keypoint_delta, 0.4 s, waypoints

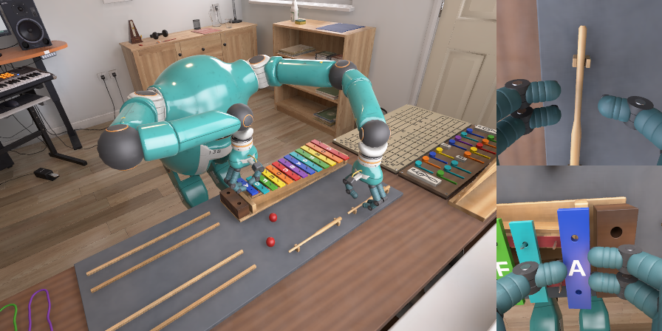R -48 565 703, 0 100 0, -83 0 -56, 16, tips 0 -18 130, 12 15 130, -12 15 130. L 297 620 669, 0 100 1, -57 -1 82, 29, tips 0 24 130, 12 -22 131, -12 -22 131. Base. Camera 662, -4 57 82, 100 7 0

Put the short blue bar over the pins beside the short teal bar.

R510505526489499492513500509t500506496i500496498m500496498 L500500500497500504502500496t500501500i500500500m500500500 B500500500
